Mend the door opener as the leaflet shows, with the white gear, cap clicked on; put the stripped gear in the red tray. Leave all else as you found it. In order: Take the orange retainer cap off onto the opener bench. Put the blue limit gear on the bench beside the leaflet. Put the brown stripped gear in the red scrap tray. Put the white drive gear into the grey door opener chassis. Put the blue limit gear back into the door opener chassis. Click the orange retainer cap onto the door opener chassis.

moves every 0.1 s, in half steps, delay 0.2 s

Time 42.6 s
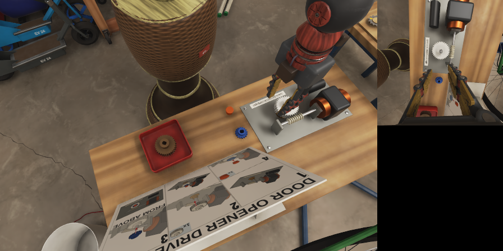C567 R545628316501600500547500412045e504481376

R436558469500548500500
R446558476500540500500
R459552483498530502500
R477540490498518502500
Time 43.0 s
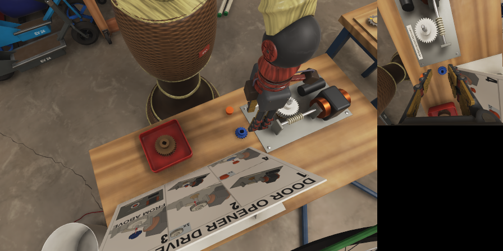C567 R531639309501600501512501401045e501485368

R492526499
R500510502
hold
hold
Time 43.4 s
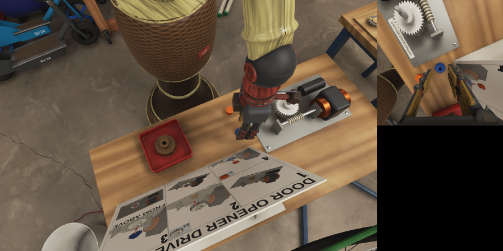C567 R526647307500600501501501400045e500490361

hold
hold
R500498502
R500498504
hold
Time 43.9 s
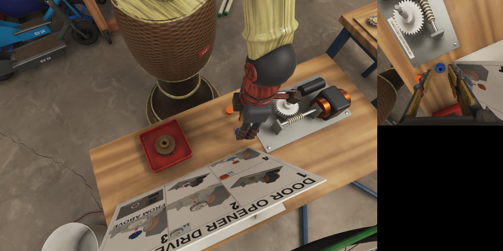C567 R526647307500600500501500400045e501490361

R500496504
hold
R500496502
hold
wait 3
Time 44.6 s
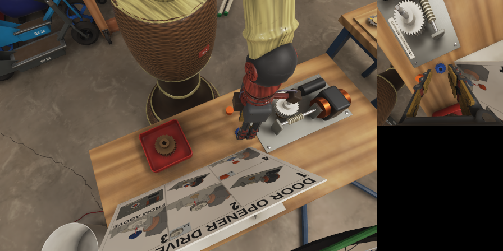C567 R527647307500600500501500400045e501490361

R500508502500500500488
R500520500
R500526500
R498524500
R498514502
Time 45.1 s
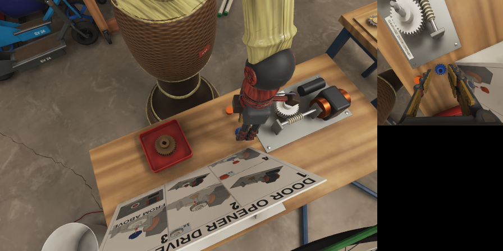C567 R527650307500600500501500400045e501492360

hold
hold
R500496504498500500467
hold
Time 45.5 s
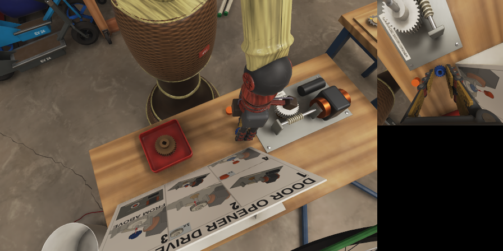C567 R527653307500600501501501400033e502494358

hold
hold
hold
hold
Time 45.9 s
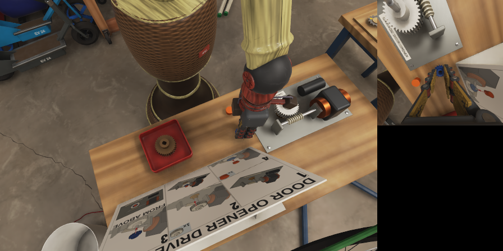C567 R527653307500600500501500400020e502494358

hold
hold
R500480502
R502458504
R507428507500498500500
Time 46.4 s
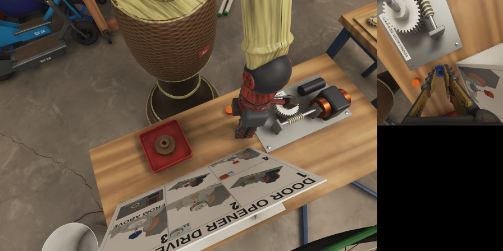C567 R527653307500600500501500400020e502494358

R517408513502496500500
R531404518502492500500
R544416526502488500500
R565438535500484500500
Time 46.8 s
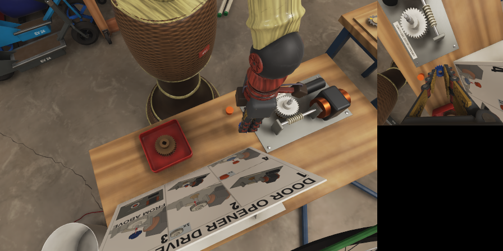C567 R529640308500600500502500400020e500486366

R585456543500480500500
R594472548502478500500
R593484548502478498500
R573500538500482498500
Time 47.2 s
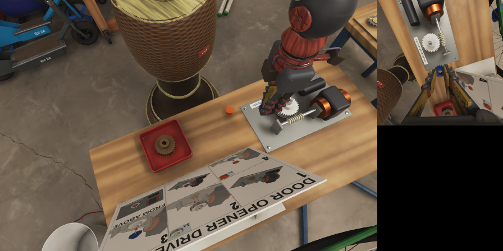C567 R542626315500600499514499401020e502480377

R550510528500486498500
R525518514
R508522505502496498500
R500516502
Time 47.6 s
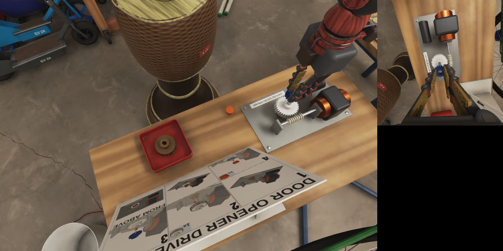C567 R559626323499600499527500404020e510481380

hold
hold
hold
hold
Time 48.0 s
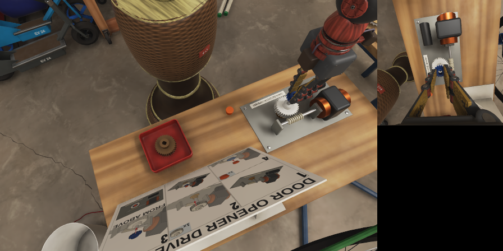C567 R560629323500600500529500404020e511483378

hold
hold
R496496498
hold
hold
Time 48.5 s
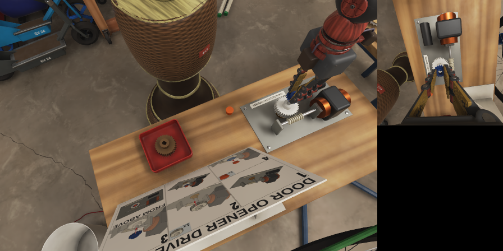C567 R560629323500600500529500404020e511483378

R498498502
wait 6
R498500500
R498502500
R498506502
R498508502
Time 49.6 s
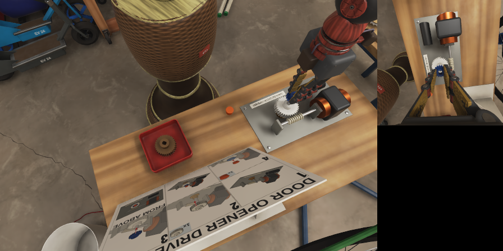C567 R560629323500600500529500404020e512483378

R498508502
R498506500
R498506500
R498506500
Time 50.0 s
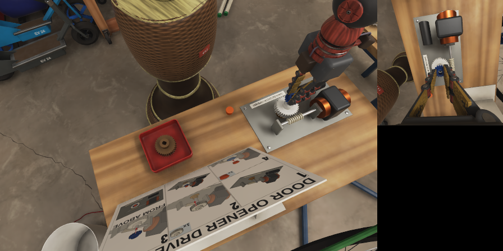C567 R560632323500600500529500404020e512484377

R498506500
R498506500
R498508502
R498508502
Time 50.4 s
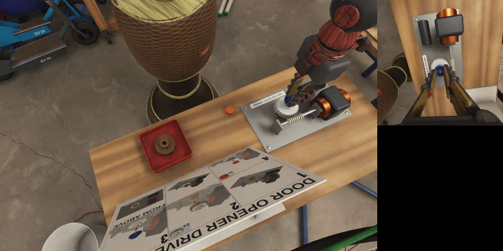C567 R560634323500600500529500404020e513485376

R498506502
R498506500
R498508500
R498508502
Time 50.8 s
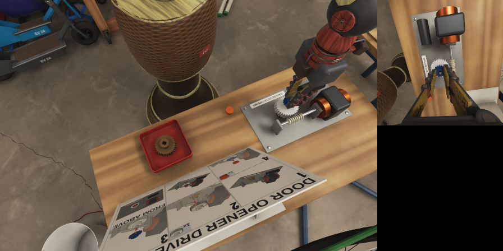C567 R560636323500600500529500404020e514486375

R498508502
R498498500
hold
hold
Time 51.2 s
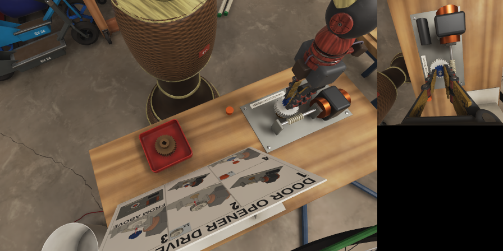C567 R560637323500600500529500404020e515487375

hold
hold
hold
R498498502500500500512
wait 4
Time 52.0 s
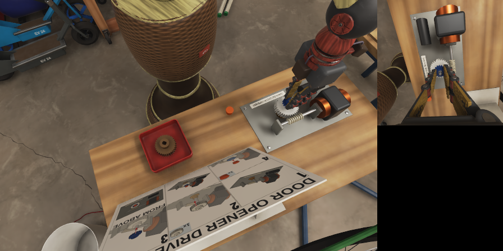C567 R560637323500600500529500404020e514487375

hold
hold
hold
hold
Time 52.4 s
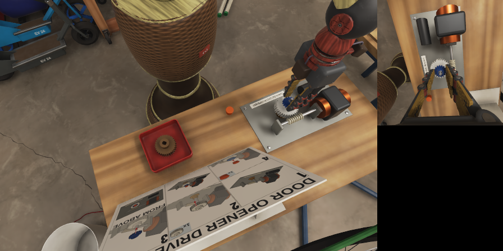C567 R560637323500600500529500404032e514487375

R498490500
R498480502498500500513
R496466502
R496452502
R488456503503506490500
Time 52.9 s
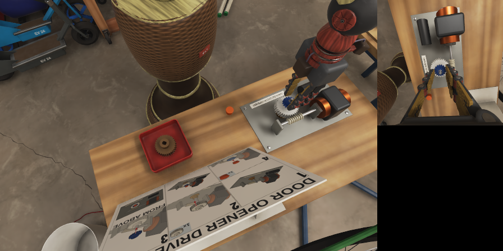C567 R560635323500600500529500404032e514486376

R471474506508516477500
R453488506509522467500
R443492508509528461500
R439494509507532458500
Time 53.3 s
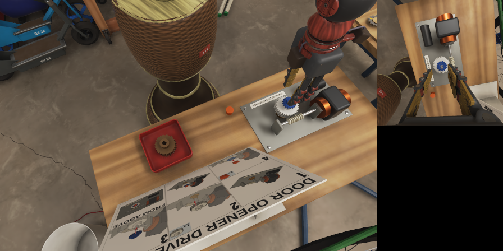C567 R556628324511599502521500402045e507481379

R439498509503532460500
R435504511499534462500
R431512513497538466500
R427520512496542470500
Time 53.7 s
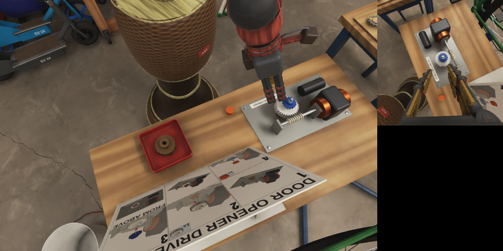C567 R543627326541591499498500400045e491478382

R423530514494546473500
R421538514492548479500
R419544516491548483500
R427544512493544487500
